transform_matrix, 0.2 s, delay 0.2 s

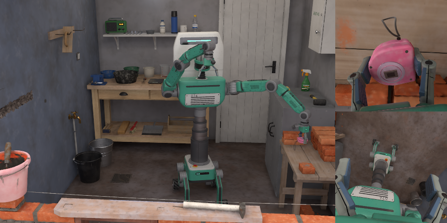R 503 -35 1305, 0 0 -100, 0 -100 0, 116. L 475 736 752, -1 0 -100, -100 -7 1, 65. Base. Camera 3077 -572 1881, -95 9 -30, 10 100 -1
right matrix: 1.000 0.000 -0.002 0.503 0.000 -1.000 -0.002 -0.035 -0.002 0.002 -1.000 1.305; gripper: 0.116
left matrix: 0.072 -0.997 -0.012 0.475 -0.997 -0.072 -0.003 0.736 0.002 0.012 -1.000 0.752; gripper: 0.065
base: 0.000 0.000 0.000

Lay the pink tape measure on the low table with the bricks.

right matrix: 1.000 0.000 -0.001 0.502 0.000 -1.000 -0.001 -0.035 -0.001 0.001 -1.000 1.305
left matrix: 0.072 -0.997 -0.005 0.480 -0.997 -0.072 -0.001 0.735 0.001 0.005 -1.000 0.662; gripper: 0.055
